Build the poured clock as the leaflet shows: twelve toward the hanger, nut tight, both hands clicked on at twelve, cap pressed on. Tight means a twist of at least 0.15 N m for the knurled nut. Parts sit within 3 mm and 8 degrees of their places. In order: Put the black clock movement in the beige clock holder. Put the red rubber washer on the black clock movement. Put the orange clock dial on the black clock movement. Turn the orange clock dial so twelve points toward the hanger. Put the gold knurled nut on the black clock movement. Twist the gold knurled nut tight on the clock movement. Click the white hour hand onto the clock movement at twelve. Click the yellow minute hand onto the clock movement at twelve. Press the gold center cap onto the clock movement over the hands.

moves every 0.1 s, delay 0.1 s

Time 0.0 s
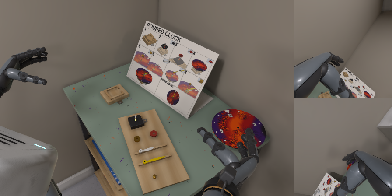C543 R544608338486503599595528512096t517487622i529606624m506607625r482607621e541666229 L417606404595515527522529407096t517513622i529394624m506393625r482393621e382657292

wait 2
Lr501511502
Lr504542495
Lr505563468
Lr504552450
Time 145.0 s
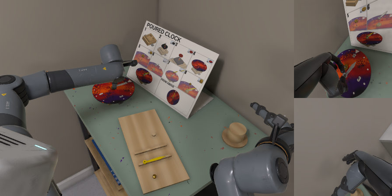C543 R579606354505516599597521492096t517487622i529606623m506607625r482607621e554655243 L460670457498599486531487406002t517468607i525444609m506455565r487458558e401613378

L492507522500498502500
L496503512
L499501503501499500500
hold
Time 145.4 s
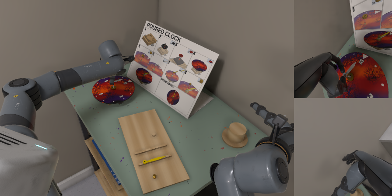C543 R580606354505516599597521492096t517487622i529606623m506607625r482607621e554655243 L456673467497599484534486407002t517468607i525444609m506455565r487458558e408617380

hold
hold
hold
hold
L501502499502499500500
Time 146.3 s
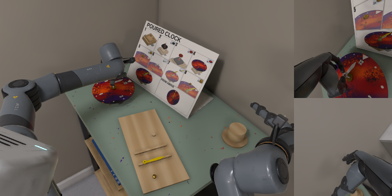C543 R580606354505515599597521492096t517487622i529606623m506607625r482607621e554655243 L456674467497599488537490408002t517468607i525444609m506455565r487458558e407618380

L500505499
L500505499
L500505500
hold
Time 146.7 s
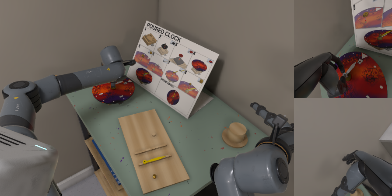C543 R580606354505515599597521492096t517487622i529606623m506607625r482607621e554655243 L456676467497599489538491408002t517468607i525444609m506455565r487458558e407619380

hold
hold
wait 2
L500500500501501498500
L500501500502502496500
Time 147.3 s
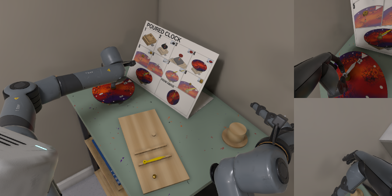C543 R580606354505515599597521492096t517487622i529606623m506607625r482607621e554655243 L456677467497599489538491408002t517468607i525444609m506455565r487458558e407619380

L499502499502503496500
L500502499502503497500
L500501500501501498500
L499500501
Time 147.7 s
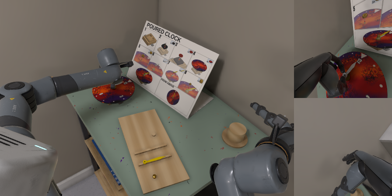C543 R579606354505515599597521492096t517487622i529606623m506607625r482607621e554655243 L456678467502600492534492406002t517468607i525444609m506455565r487458558e404619378

L499500500
L499501499
hold
L500500499
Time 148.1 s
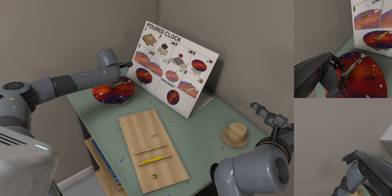C543 R580606354505515599597521492096t517487622i529606623m506607625r482607621e554655243 L456678467503600492534492406002t517468607i525444609m506455565r487458558e403619378

hold
L501500500
hold
L500501500
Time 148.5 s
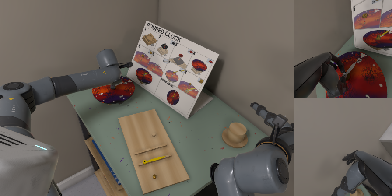C543 R580606354505515599597521492096t517487622i529606623m506607625r482607621e554655243 L456678467503600492534492406002t517468607i525444609m506455565r487458558e403619378

hold
L500501500
Lt502495498i500503499
hold
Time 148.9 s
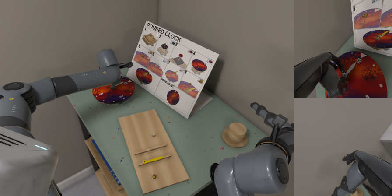C543 R580606354505515599597521492096t517487622i529606623m506607625r482607621e554655243 L456679467503600492534492406002t517468607i525444609m506455565r487458558e403619378

hold
L500500499503500502500
L500501499505500503500e499496501
L500502499504500503500
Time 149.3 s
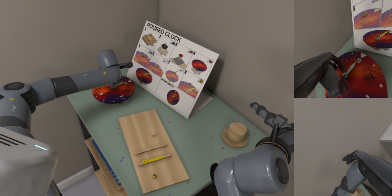C543 R579606354505515599597521492096t517487622i529606623m506607625r482607621e554655243 L456678467502600493534492406002t518468607i525444609m506455565r487458558e403619378

L500501500
L500504500
L500504500
L500504500
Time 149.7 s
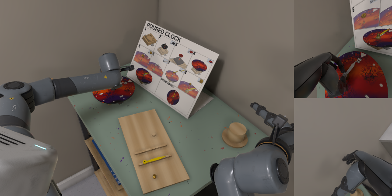C543 R580606354505515599597521492096t517487622i529606623m506607625r482607621e553655243 L456679467499600497534498406002t518468607i525444609m506455565r487458558e403618378

L500503500
L500501500
L500499500
L500498500
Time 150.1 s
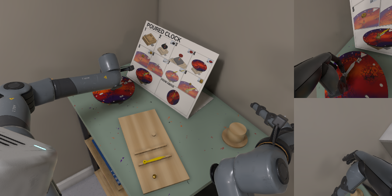C543 R580606354505515599597521492096t517487622i529606623m506607625r482607621e553655243 L456679467499600497534498406002t518468607i525444609m506455565r487458558e403618378

L500497500
hold
hold
hold
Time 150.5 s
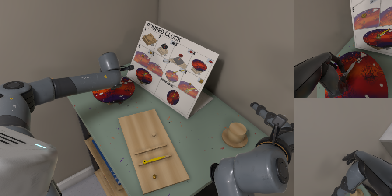C543 R580606354505516599597521492096t517487622i529606623m506607625r482607621e554655243 L456679467499600497534498406002t518468608i525444609m506455565r487458558e403618378

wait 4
Lt500498499i500502499
L500501500t500501500i500501500
Li500499500
L501498498t500502500i500497500
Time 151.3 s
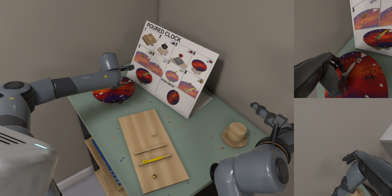C543 R580606354505515599597521492096t517487622i529606623m506607625r482607621e554655243 L456679467499600497534498406002t518468608i525444609m506455565r487458558e403618378

L503487492t500503500i500496500
L506477483t500506500i501492500m500501503r500501503
L512480468t500506500i501491500m500500505r500501505
L517489454t500503500m500501507r500501505
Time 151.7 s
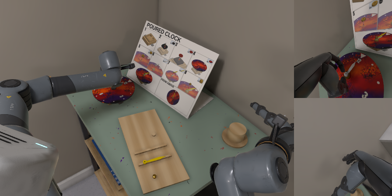C543 R580606354505516599597521492096t517487622i529606623m506607625r482607621e554655243 L458674464499600497534498406007t518471608i525440609m506455566r487458559e401615378

L519495448500500499500i500497500m500500506r500501505
L519498448m500500504
L520500448m500500502r500501503
L520502447m500500501e498498499
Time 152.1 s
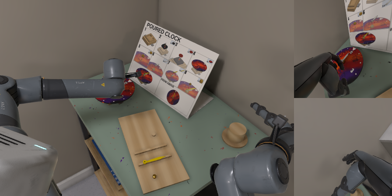C543 R580606354505515599597521492096t517487622i529606623m506607625r482607621e554655243 L466671443500600499534499406013t518474608i526433609m506456573r487460565e395610375

L520503447m500500501r500500501
L520503447500500500500
L521505446
L521506447
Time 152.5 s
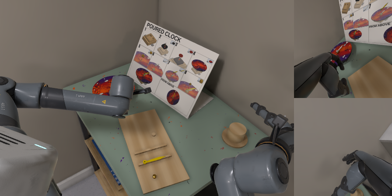C543 R580606354505515599597521492096t517487622i529606623m506607625r482607621e553655243 L474672420500600499534499406013t518474608i526433609m506456575r487460567e395612375

L521507448
L520507448e519526503
L520508447500501500500e523527502
L520509448e526530501
